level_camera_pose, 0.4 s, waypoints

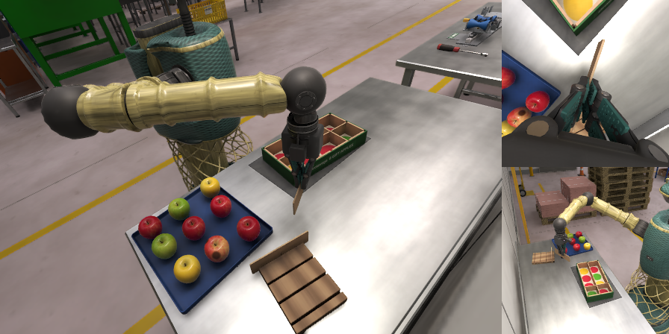R 67 456 447, 0 100 -1, 92 0 -39, 2. Camera 599, -9 67 74, 99 14 0
R517614362500600499592500461002

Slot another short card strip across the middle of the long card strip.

R525614391500600499600500503000
